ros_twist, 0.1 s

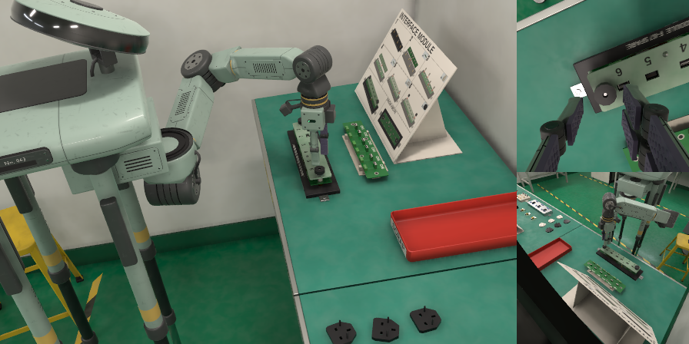R 591 48 115, -1 -1 -100, 49 87 -1, 38. Base. Camera 252 -1074 939, 13 79 -59, 96 -24 -11

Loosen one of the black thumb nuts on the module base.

twist: {linear: {x: 0.002, y: 0.000, z: -0.007}, angular: {x: 0.00, y: 0.00, z: 0.00}}
gripper: {position: 0.038}
cmd_vel: {linear: {x: 0.000, y: 0.000}, angular: {z: 0.00}}
